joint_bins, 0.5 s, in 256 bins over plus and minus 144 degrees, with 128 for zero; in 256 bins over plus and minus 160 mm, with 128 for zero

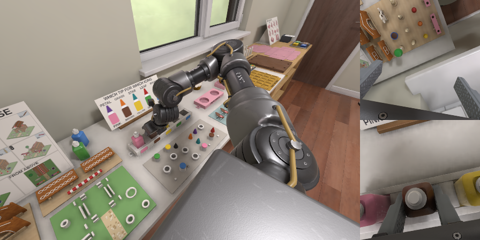R joints 104 59 -118 130 -62 -38 -20, 505 -367 55, 56 -5 -83, -9 -100 0, 39. L joints 156 37 -132 115 -75 46 -159, 422 321 332, 0 0 -100, -72 69 1, 110. Torso joints 677. Base. Camera 101 -66 554, 45 -59 -67, -79 -61 0

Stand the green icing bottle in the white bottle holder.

129 128 128 128 127 129 129 121 128 128 128 128 128 128 128 255 128 128 128 128
